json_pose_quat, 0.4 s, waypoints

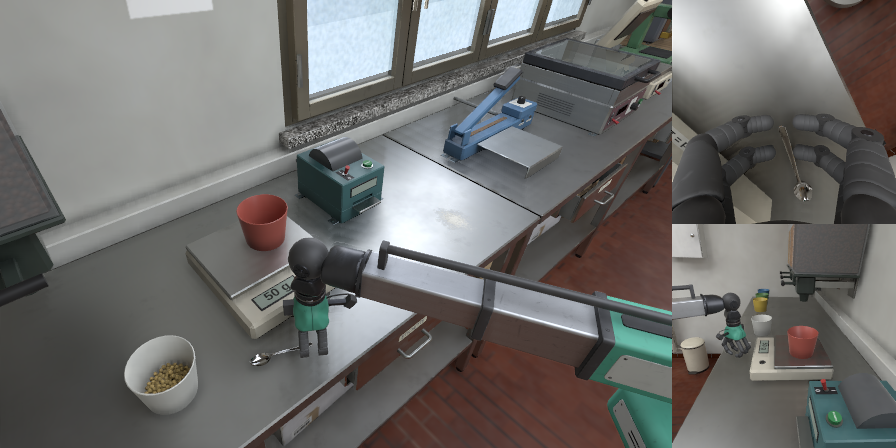R 262 754 867, 0 0 -100, -98 -21 0, 18, tips 18 -17 131, 18 17 131, -18 17 131, -18 -17 130. Camera -253 677 1618, 77 5 -63, 7 -100 2
{"arm": {"position": [0.262, 0.754, 0.867], "rotation": [0.001, 0.778, -0.628, 0.000], "gripper": 0.018, "thumb": [0.018, -0.017, 0.131], "index": [0.018, 0.017, 0.131], "middle": [-0.018, 0.017, 0.131], "ring": [-0.018, -0.017, 0.130]}}

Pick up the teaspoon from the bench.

{"arm": {"position": [0.260, 0.755, 0.867], "rotation": [0.001, 0.849, -0.529, 0.000], "thumb": [0.018, -0.018, 0.130], "index": [0.018, 0.016, 0.130], "middle": [-0.018, 0.018, 0.130]}}
